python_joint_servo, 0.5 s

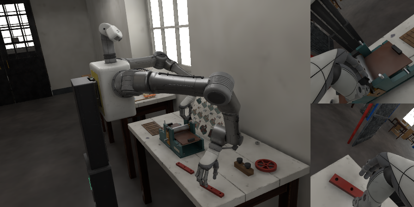R joints 71 67 -124 94 -76 65 16, 351 -427 56, 0 0 -100, -97 -26 0, 56, tips 13 14 134, 25 87 136, 7 87 135, -11 88 131. L joints 86 35 -105 79 -56 75 49, 524 75 187, 14 0 -99, 99 1 14, 16, tips 16 -33 134, 25 -65 135, 7 -65 135, -12 -64 131. Torso joints 854. Base. Camera -209 -1280 794, 34 89 -31, 92 -39 -11
right.servo_j([1.234, 1.175, -2.165, 1.648, -1.331, 1.129, 0.274])
right.gripper.move(0.056)
right.move_thumb(0.013, 0.014, 0.134)
right.move_index(0.025, 0.087, 0.136)
right.move_middle(0.007, 0.087, 0.135)
right.move_ring(-0.011, 0.088, 0.131)
left.servo_j([1.496, 0.611, -1.835, 1.380, -0.986, 1.317, 0.849])
left.gripper.move(0.016)
left.move_thumb(0.016, -0.033, 0.134)
left.move_index(0.025, -0.065, 0.135)
left.move_middle(0.007, -0.065, 0.135)
left.move_ring(-0.012, -0.064, 0.131)
torso.move(0.854)
base.move(0.000, 0.000, 0.000)

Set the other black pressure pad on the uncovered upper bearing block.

right.servo_j([1.236, 1.172, -2.164, 1.652, -1.331, 1.131, 0.281])
right.move_thumb(0.013, 0.015, 0.134)
right.move_index(0.024, 0.087, 0.136)
left.servo_j([1.494, 0.616, -1.836, 1.380, -0.987, 1.317, 0.846])
left.gripper.move(0.001)
left.move_thumb(0.019, -0.061, 0.123)
left.move_index(0.023, -0.049, 0.129)
left.move_middle(0.006, -0.056, 0.132)
left.move_ring(-0.011, -0.061, 0.130)
